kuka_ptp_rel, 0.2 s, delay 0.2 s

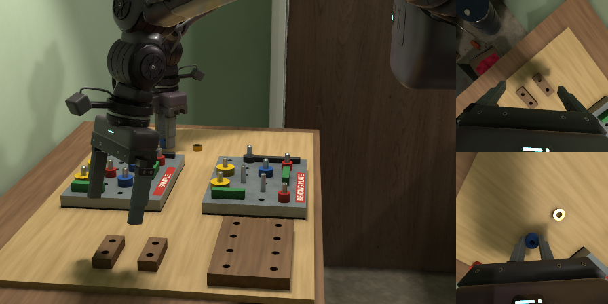R joints 94 23 -125 60 -62 18 86, 605 -230 31, 0 0 -100, -71 71 0, 26. L joints 110 45 -126 88 -68 1 -3, 567 331 119, 16 17 -97, 70 -71 0, 110. Torso joints 778. Base. Camera 297 1242 523, 11 -94 -33, -99 -11 0

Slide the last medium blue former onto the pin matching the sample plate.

R: PTP_REL {A1 2.53, A2 0.89, A3 1.18, A4 9.03, A5 -0.83, A6 -2.51, A7 5.02}
R: GRIP(0.0)
L: PTP_REL {A1 0.06, A2 -0.04, A3 0.02, A4 -0.06, A5 -0.07, A6 0.08, A7 -0.03}
SET_torso({t1 -0.8})
